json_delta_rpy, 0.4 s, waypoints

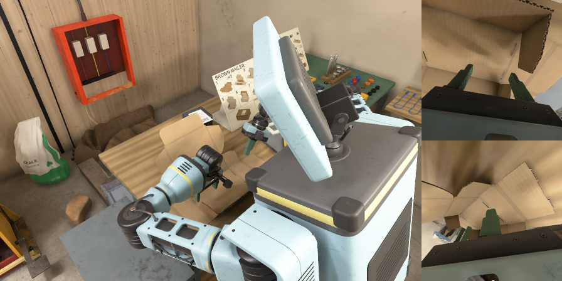R 465 -221 930, 1 51 -86, -53 -73 -44, 0. L 437 46 910, 16 -5 -99, 3 100 -5, 80. Base. Camera -104 518 1760, 57 -52 -64, -69 -73 -1

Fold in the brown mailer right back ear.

{"right": {"position": {"x": 66.7, "y": -35.1, "z": -32.7}, "rotation": {"roll": 15.3, "pitch": 12.3, "yaw": -12.5}}, "left": {"position": {"x": 10.9, "y": -25.2, "z": -44.7}, "rotation": {"roll": 2.8, "pitch": -0.6, "yaw": 0.0}}}
